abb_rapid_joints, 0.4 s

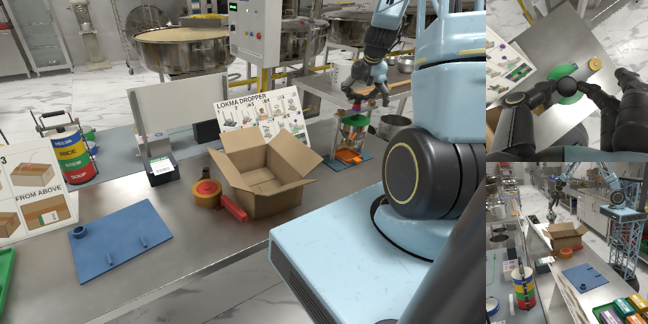R joints 30 25 -11 116 20 11 72, 600 -448 1093, 36 -31 -88, -64 -77 1, 32, tips 0 -29 175, 30 94 176, 0 27 177, -30 94 176. Torso joints 589. Camera -86 406 1470, 74 -37 -56, -46 -89 -3
MoveAbsJ [30.0,24.7,-11.3,116.4,20.1,11.5,71.5], vmax, fine, tool0;
g_MoveTo 32.5;
Set_thumb [0.0,-28.6,175.1];
Set_index [30.3,94.2,176.0];
Set_middle [0.0,27.1,177.3];
Set_ring [-30.3,94.1,175.9];
Set_torso [588.8];

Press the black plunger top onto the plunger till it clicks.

MoveAbsJ [30.2,24.7,-11.1,116.4,20.3,11.3,71.4], vmax, fine, tool0;
g_MoveTo 40.2;
Set_thumb [0.0,-33.4,175.4];
Set_index [30.3,97.2,174.5];
Set_middle [0.0,32.1,177.6];
Set_ring [-30.3,97.1,174.4];
